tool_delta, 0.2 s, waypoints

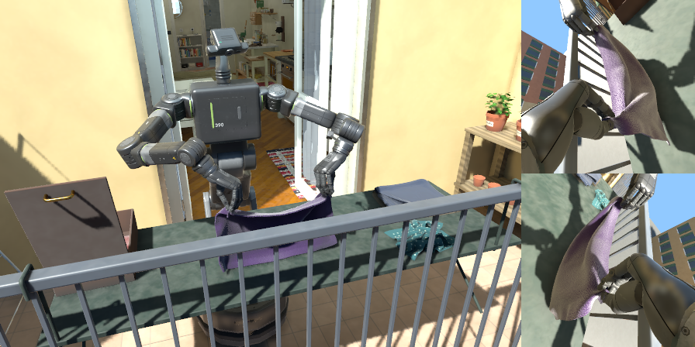R -124 602 1054, 1 99 -14, 100 0 9, 0, tips 13 39 123, 25 50 125, 4 52 126, -12 47 122, -28 49 109. L 202 601 1141, 6 99 -13, 91 0 42, 0, tips 8 -38 124, 17 -52 125, 3 -54 127, -13 -47 122, -28 -49 109. Base. Camera 1623, -2 42 91, 100 4 0

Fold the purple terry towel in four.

R512498509t506526488i495487494m501490495r500500500l500500500 L512502510500500500499t511469486i503515493m501512494r500500500l500500500 B500500500
